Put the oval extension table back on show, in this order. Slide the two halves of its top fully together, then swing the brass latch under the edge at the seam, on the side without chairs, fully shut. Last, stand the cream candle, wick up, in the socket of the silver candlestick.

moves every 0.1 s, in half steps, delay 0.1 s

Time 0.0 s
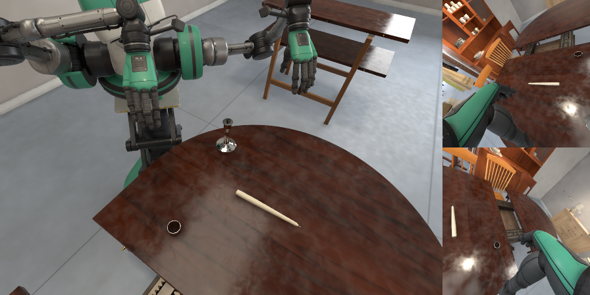C550 R459600371499600500520500402096t515488623i521606624m504606625r487607622l472604602e370566384 L557602410500600500480500598096t515512623i521394624m504394625r487393622l472396602e545615491

hold
Rt507504501i500503499m500501500
Rt537527501i501509496m500509499r500504499
Rt558557487i503525486m500522495r499513495l497504497
Rt550581467i505530479m500539482r497528485l494509493
Rt510587453i505527478m500535479r496531480l490516486
Rt485561464i503516485r496521484l491516485
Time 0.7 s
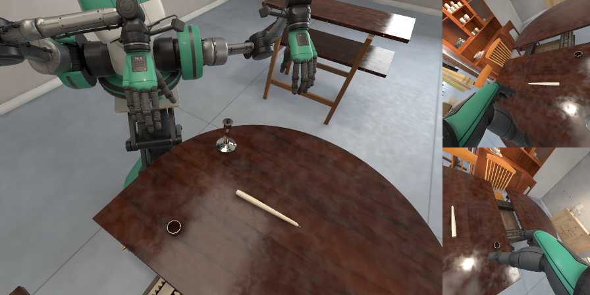C550 R459600371499600500520500402064t580556603i525631609m504639615r486628612l468608600e370566384 L557602410500600500480500598096t515512623i521394624m504394625r487393622l472396602e545615491

Ri501505494l494508492
Rt489509496i499500500m501500500
Rt495494506i493474520m500478515r500489509l499499501
Rt492479512i490441528m500425517r503447521l502477512
Rt482465510i492420520m501400482r506409498l511438506
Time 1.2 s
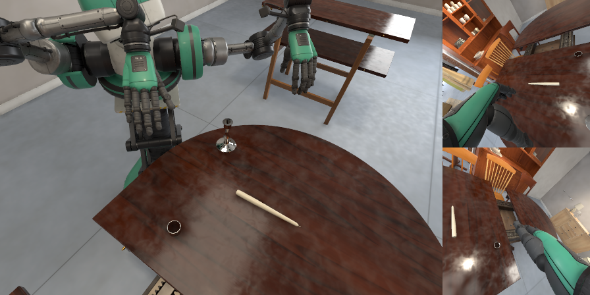C550 R459600371499600500520500402019t558597581i522627613m504637615r483635607l461617592e370566384 L557602410500600500480500598096t515512623i521394624m504394625r487393622l472396602e545615491

Rt471457500i497438506m502422455r507415458l515425477
Rt473464493m502467456r505454448l511449457
Rt482478494m501494480l507483464
Rt491492496m500499494l503499485
Rt497498498i500498499m500500498r500500496l501500495
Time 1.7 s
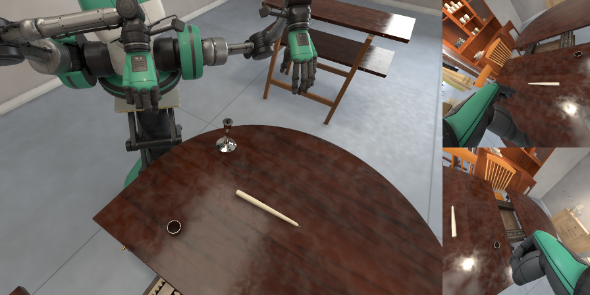C550 R459600371499600500520500402000t525547582i516554626m506543576r490540569l477539563e370566384 L557602410500600500480500598096t515512623i521394624m504394625r487393622l472396602e545615491

R481512488504506493500t497497498i500498499 L509522514500504500500
R453534468508516483500t498497499i501496499 L526558534500510500500
R436548455512524475500i500498500 L535580551500512500500
R430552452513526474500i500497499 L536582555499514499500
R431552453513524474500 L539580555497514500500e456538557
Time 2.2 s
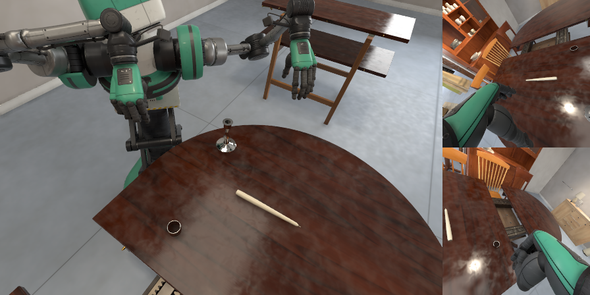C550 R450607364513599506507505400000t521544580i517550625m506543574r490540566l478538560e354575380 L562615418500600500487500599096t515512623i521394624m504394625r487393622l472396602e538624503

R433552455513524474500 L542582558499512501500
R433552458513524474500 L542580560500510500500
R433552460513524474500i500502501 L541578559499512499500
R435552462513524474500e421548528 L541578559499512499500
R436552463512524475500 L542578560500512500500
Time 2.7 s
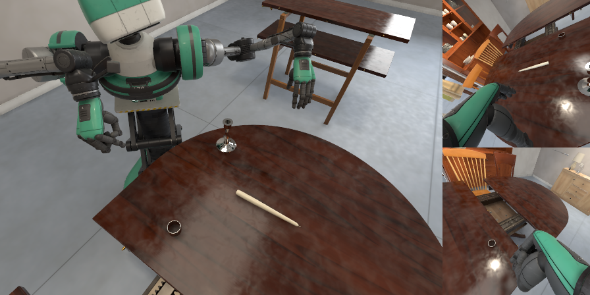C550 R433621352540591512488518402000t521544580i518546624m506543574r490540566l478538560e331590383 L574637434500600498499502600096t515512623i521394624m504394625r487393622l472396602e527633513

R436552466512524475500 L544578562500510500500e478514515
R435554467513524474500 L544580559500510500500e481514512
R436552469512524473500 L542578558500512500500e487514505
R439552472512524473500 L542578558499512499500e496512499
R441552476512524473500 L544580556499512499500e500506497
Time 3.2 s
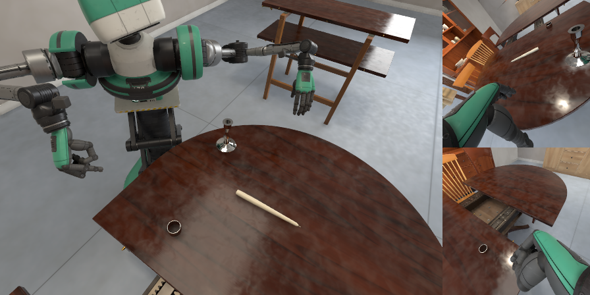C550 R417635342564576510473534410000t521544580i518548624m506543574r490540566l478538560e313603395 L585659450499600498509502600096t515512623i521394624m504394625r487393622l472396602e523637515

R441554479512524473500 L543584553500512500500e508508488
R442554480510524474500 L540584548501514499500e516506482
R444554484510524474500 L539588544501514499500
R446554488512524473500 L534588537503514497500
R447554490510524471500 L529586527503514497500
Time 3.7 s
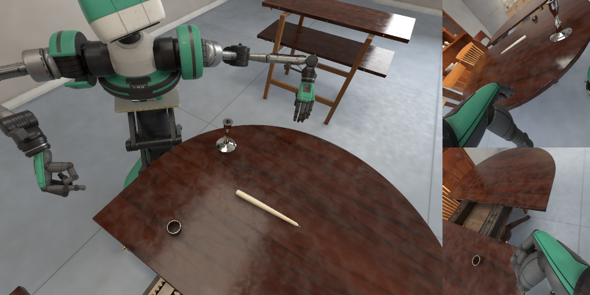C550 R402649336582557501465552422000t521544580i518548624m506543574r490540566l478538560e303610410 L596682464499600498522502598096t515512623i521394624m504394625r487393622l472396602e527639510

R450554492510522471500 L521578516503512497500
R452554496510522471500 L512572505501508499500
R453554501510522471500 L500550492501504499500
R455552505510524471500 L489520482
R458552510507524471500 L485502478
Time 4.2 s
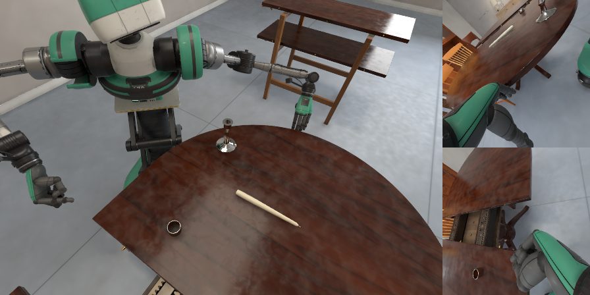C550 R390663334593533486466569435000t521544580i518548624m506543574r490540566l478538560e299613422 L600700466500600500530500596096t515512623i521394624m504394625r487393622l472396602e530642505

R462554514507522471500 L485498481
R467554518506522470500 L488500484e495498509
R471552522506522470500 L491500483500502500500m502493499
R478540518505516477500 L492500482m502490498
R487518505 Lm503488497
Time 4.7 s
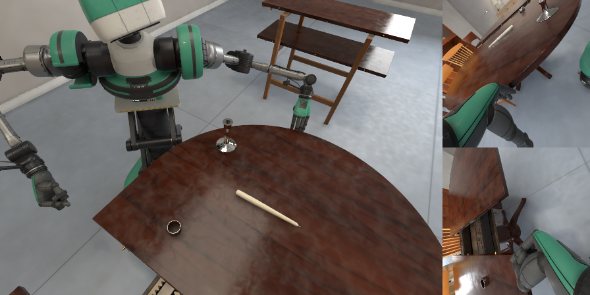C550 R381676338594508468475581446000t521544580i518548624m506543574r490540566l478538560e297613427 L598700463500600499528501596096t515512623i521394624m502402627r487394622l472396602e528643506

Lm503486496
Lm504484496r500498499
Lm504482495
L494498483m504480494r500497499
R499508499501502496500 Lm505478494
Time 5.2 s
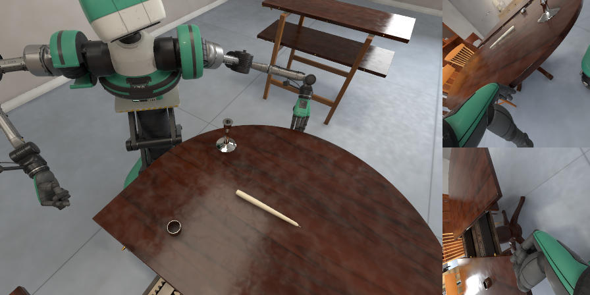C550 R380677339594506466475581447000t521544580i518548624m506543574r490540566l478538560e297613427 L597701463499600498527503596096t515512623i521394624m503403627r488395622l472396602e528643506

R492528512502510486500 L491498478m505477493r500497499
R487546529502518474500 L488498475m505476492
R489554536501520469500 L488498475m505475491r500497499
R493556537500520467500 L487496472m506473491
R502554540497522468500 L487496469m507472490
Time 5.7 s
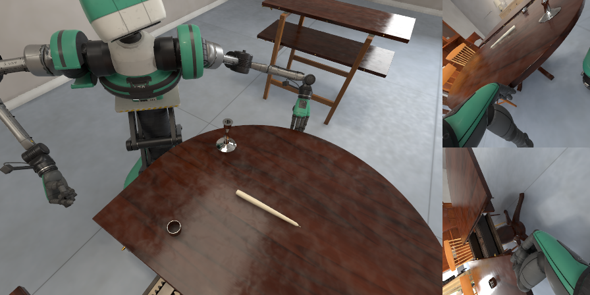C550 R378685345588489454485585450000t521544580i518548624m506543574r490540566l478538560e298616425 L597701463499600497526503597096t515512623i521394624m503402627r487393622l472396602e527643507

R507552539496522466500 L486496468m507471489
R516550536493522469500 L484496467m507470489
R523550532490522469500 L484496467m508469488
R526548521489522471500 L484494464m508468487
R532546513487520469500e553588451 L483494465m508468487
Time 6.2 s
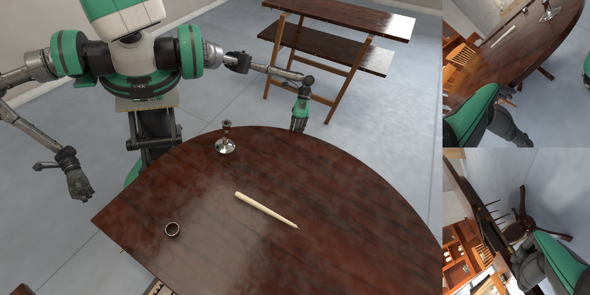C550 R382698355570462440499584446000t521544580i518548624m506543574r490540566l478538560e306630410 L596701461499600497526503597096t515512623i521394624m503400626r488392621l472396602e527644507

R535544500486522471500 L481494464m508468487r499499500
R536544487485522472500 L480494463r500501501
R537544469485522472500 L478494458m508468487r500502501
R536544455486522471500 L477494457m509468487
R533542443487522472500 L477494454
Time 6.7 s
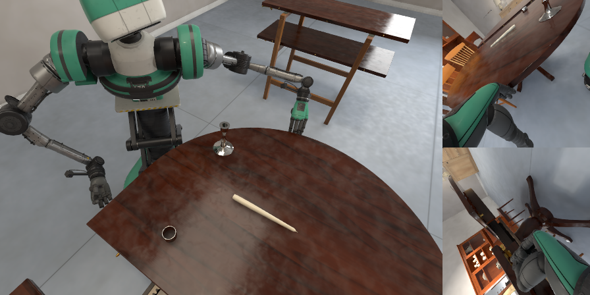C550 R391708352545437436509574433000t521544580i518548624m506543574r490540566l478538560e326655402 L594701458499600498525502597096t515512623i521394624m503399626r488392622l472396602e525645508

R530540435488520475500 L475494453
R525536431491518478500 L474494452m509467487
R522534428492518479500 L472494450
R518532430493516480500 L471494449
R513528439496512483500 L469494448
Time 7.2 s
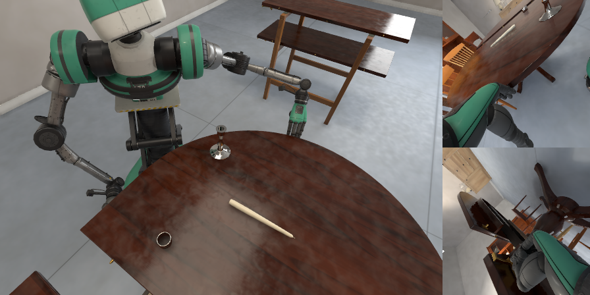C550 R398716336517422439511563423000t521544580i518548624m506543574r490540566l478538560e351670402 L590701452499600498526502597096t515512623i521394624m504398627r488393622l472396602e524646509

R505516459 L468494446
R499508480503502497500 L466494445
L468494446m508467486
L469494448
L470494450
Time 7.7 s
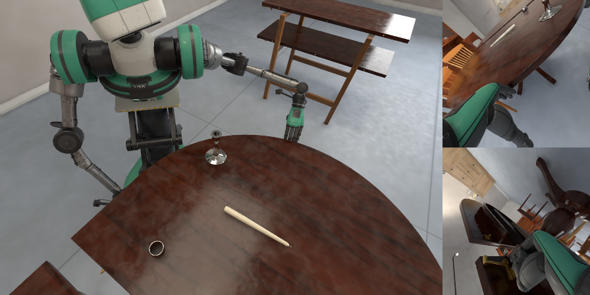C550 R399718330510421440512561422000t521544580i518548624m506543574r490540566l478538560e357672403 L586701445500600498526502597096t515512623i521394624m505398627r488393622l472396602e523647509

L472494453
L474494457m507468486
L477494460
L477494463
L479494464m506468486
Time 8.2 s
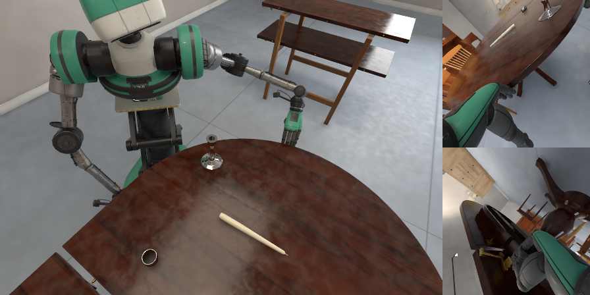C550 R399718330510421440512561422000t521544580i518548624m506543574r490540566l478538560e357672403 L582701440500600498526502596096t515512623i521394624m505398627r488393622l472396602e522648508

L480494465
L480494468m505467486
L482494470
hold
hold
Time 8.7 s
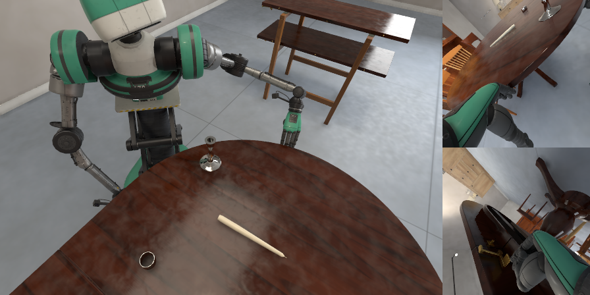C550 R399718330510421440512561422000t521544580i518548624m506543574r490540566l478538560e357672403 L581701438500600498526502597096t515512623i521394624m504398627r488393622l472396602e522648509

R496504496 L485494470
Lm505471489r500501500
R513500482 L493474480501512499500t500494501i500506501m501495497r500506500l500504502
R541492461 L507444495496514502500t500489501i500511501m500506498r500512500l500509504e521476498
R550484448 L514414499489516503500t500488501i500512501m500507499r500511500
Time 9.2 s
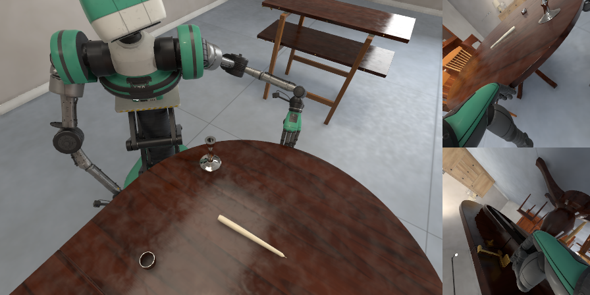C550 R402717326510421440511561422000t521544580i518548624m506543574r490540566l478538560e359672402 L581696437498600495529505595088t515506624i521401625m504405626r488400622l472400605e523647508

R544480449 L511406497483516506500t500487500i500512500m500509499r500511500l500504502
R532476456 L505412483478516509500t500488500i500511500m500512500r500511500l501506503
R518472465 L498418463476516511500t500488500i500511500m500512500r500511500l501510503
R499474477 L487430440478514512500t500494500i500502500m500501500l500511502
R483478489e468482482 L480442422481512512500t501483498i500507499m500504499r500505500l500509501
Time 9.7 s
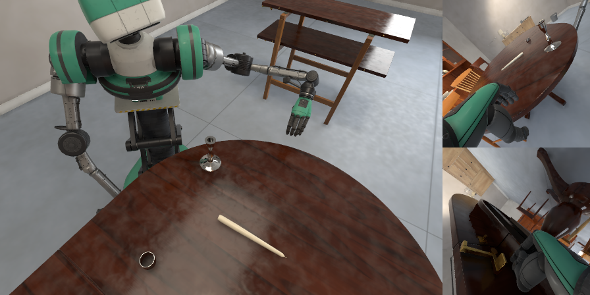C550 R410711316510421440512561422000t521544580i518548624m506543574r490540566l478538560e364669397 L581674429488597477541526588056t515489624i521417626m504418625r488417622l473414609e530645502

R470486500 L472458409485512511500t500498500i500503500m500503500r500503500l500503500
R465492509 L469472401488510508500t500491499i500507499m500506499l500502500e528492463
R462496512 L466484395490508507500t499506500i500499500m500501500e527490462
R461498507 L463492395495506506500t500504500i500499500e525488461
R462498500 L463496398496504504500e524486459
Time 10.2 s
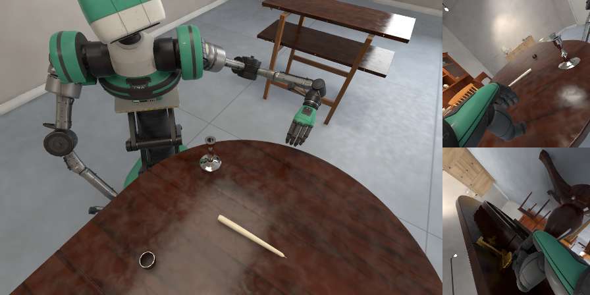C550 R401709317510421439512562422000t521544580i517549625m506543574r490540566l478538560e354666396 L573667402478593469546537581048t515484624i521421625m504421625r488419622l472418609e538642492

R463500496 L462502400e525484458
R467500492i499499500 L460506398499502501500e525480455
R471500487 L459510400500502500500e526474451
R477500484 L460510404501500499500e528464449
R481500482i499500500 L461512410504500498500e523464445
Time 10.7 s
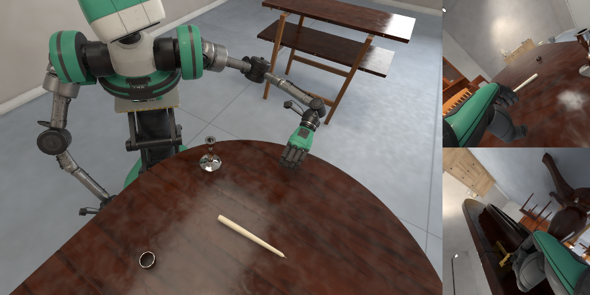C550 R393709314511421439513562422000t521544580i518544623m506543574r490540566l478538560e351665395 L561669373477593471547537580050t515486624i521420625m504420625r488419622l472418609e545635479

R481498485i500501500 L472510436e514478458
Ri499503501 L487502469
R488498492i499505502
Ri498507503
Ri498508503
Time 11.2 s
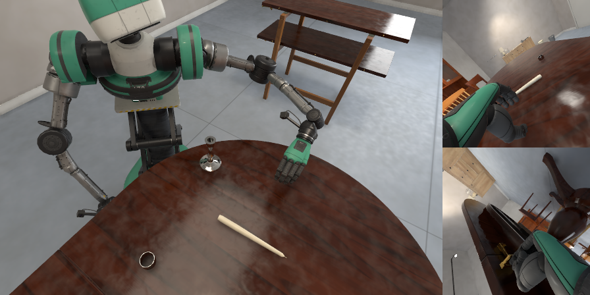C550 R392709314511421439512561422000t521544580i518541622m506543574r490540566l478538560e351665395 L559670368477593471547536580050t515486624i521420625m504420625r488419622l472418609e547632473

Ri498508503
Ri497512504
R490498491i497513504 L497498497501500499500
Ri498511504
Ri497512504
R490498491i497513504
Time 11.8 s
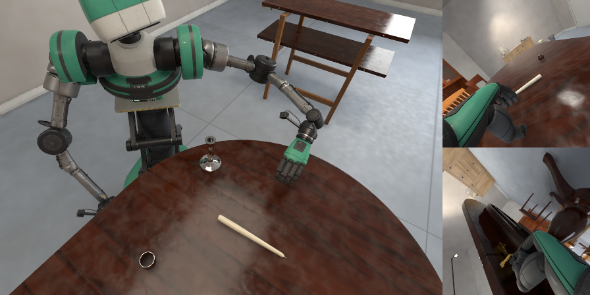C550 R392709314511421439512561422000t521543580i518542622m506543574r490540566l478538560e351665395 L559669368478593472547536580050t515486624i521420625m504420625r488419622l472418609e547631473

Ri497514504
R491500495i497515504 L494502492
R493512507 L480506463503500497500
R498524523i497514504 L467508435506502497500
R490534534i497514504 L461508418507502495500
R478534542i499505501 L454508411508500494500
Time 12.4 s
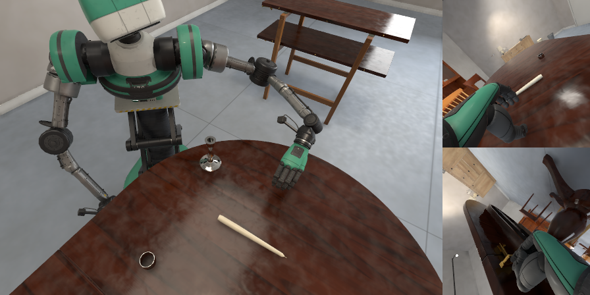C550 R391712317510421439512561422000t521544580i516552626m506543574r490540566l478538560e352667398 L555671358479594475549532581050t515486624i521420625m504420625r488419622l472418609e547635463

R455530546i501495499 L449506407511500491500
R438526547 L446504405514500488500
R426518549i501493498 L442500401516500485500
R417508546 L439498401518498484500
R442500531 L438494402518498481500
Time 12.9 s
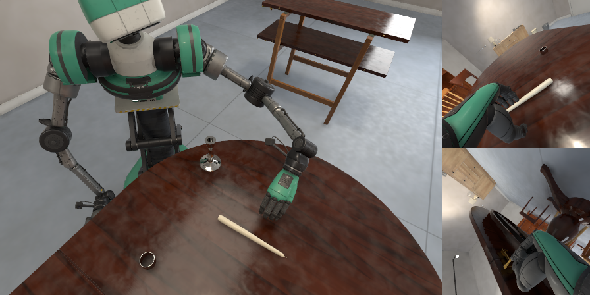C550 R374720330510421439512562422000t521544580i517548625m506543574r490540566l478538560e342667404 L540673331490599490551514585050t515486624i521420625m504420625r488419622l472418609e538638434

R477498514 L438490408520500478500
L456490438515500484500
L482494475
hold
hold
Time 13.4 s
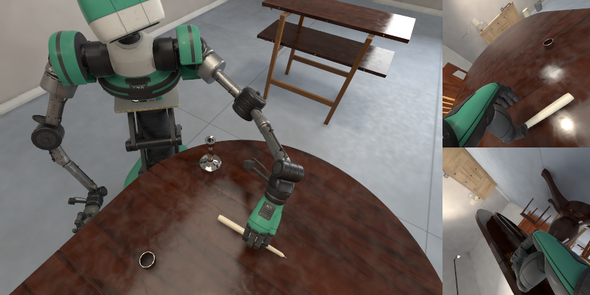C550 R371720332510421439512562422000t521544580i517548624m506543574r490540566l478538559e340667404 L532672318500600500551500586050t515486624i521420625m504420625r488419622l472418609e529633417

hold
hold
L504534501500496500500t500496500i500504500m500504500r500505500l500505500
L510566504500494500500t500495500i500505500
L509574505501496501500i500505500m500504500r500505500
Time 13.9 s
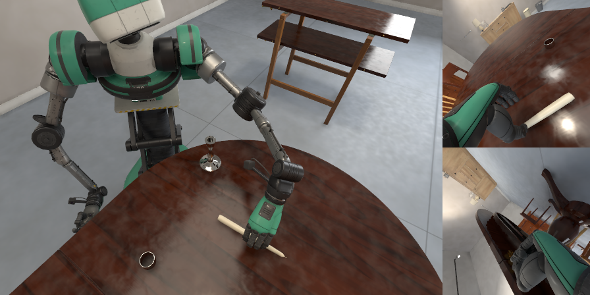C550 R371719332510421439512561422000t521544580i517548624m506543574r490540566l478538559e340667404 L533677318500600500550500587047t515484624i521422625m504422625r488422622l472421609e529636418

L506562503t500499500i500501500m500500501l500502500
L500548500t500492499i500504500m500502500l500501500
L500536500t499500500i500501500m499500500
L500518500t500493499i500505499m500503499
Lt500502501i500499500m500501500
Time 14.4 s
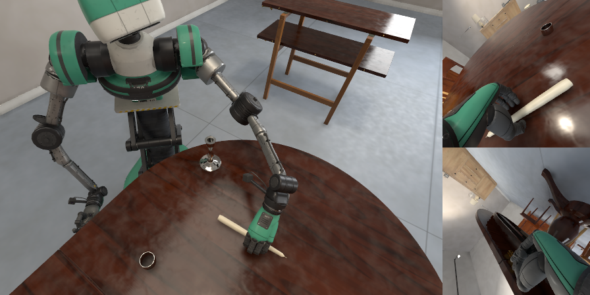C550 R371719332510421439512561422000t521544580i517548624m506543574r490540566l478538559e340667404 L534690318500600500549500587037t515478624i521427625m504425625r488425622l472424609e527640418

L499502501500498500500t500502501
Lt500501501i500501501m500502501r500503500l500503500
Lt500497500i500504500m500504500r500506500l500505500
Lt500496500i500505500m500505500l500505500
Li500505500m500505500r500506500l500505500
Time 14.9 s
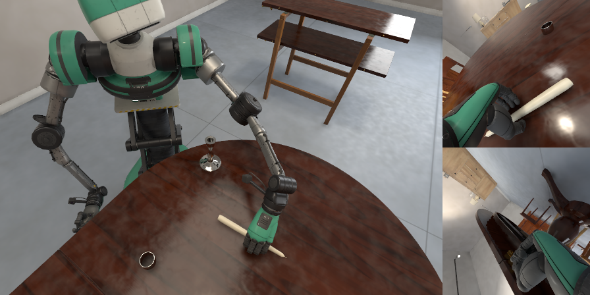C550 R371719332510421439512561422000t521544580i517548624m506543574r490540566l478538559e340667404 L534690319500600500548500588032t515477624i521430625m504429625r488429622l472427609e527640418

Lt500496500i500505500m500505500r500506500l500505500
Lt500496500i500505500m500505500r500506500l500505500
Lt500495500i500505500m500505500r500506500l500505500
Lt500495500i500505500m500505500r500506500l500505500
Lt500494500i500505500m500505500r500506500l500505500
